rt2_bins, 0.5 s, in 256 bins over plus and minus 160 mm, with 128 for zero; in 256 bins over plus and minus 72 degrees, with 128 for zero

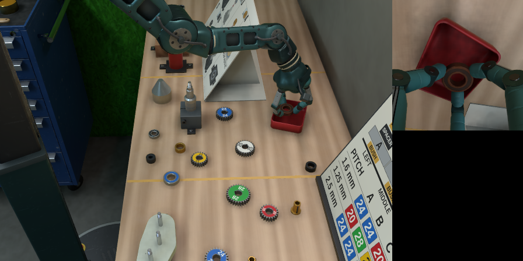R 592 -87 42, 3 6 -100, -71 71 2, 34, tips 0 -25 152, 22 13 151, -21 12 151. Base. Camera -55 -833 858, 31 66 -68, 89 -45 -3

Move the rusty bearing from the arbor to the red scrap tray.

0 128 128 115 128 128 128 222 128 126 129 130 130 131 126 130 131 128 128 128
